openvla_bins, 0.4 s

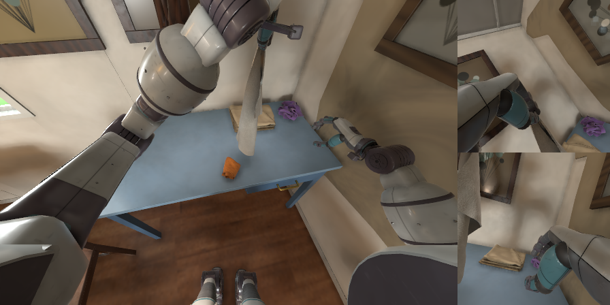R 390 -78 674, -36 9 93, 5 -99 11, 51, tips 21 22 153, 30 94 155, 5 94 154. L 106 -326 443, 21 2 98, -26 96 4, 0, tips 20 -47 154, 30 -59 154, 5 -63 155. Base. Head 0 52. Camera 1542, 0 -61 -79

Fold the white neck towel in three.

101 129 122 137 101 167 115 128 128 128 128 129 128 128 128 128 125 123 121 126 125 125 0 128 128 128 128 128 128 128 128 128 128 128 128 128 128
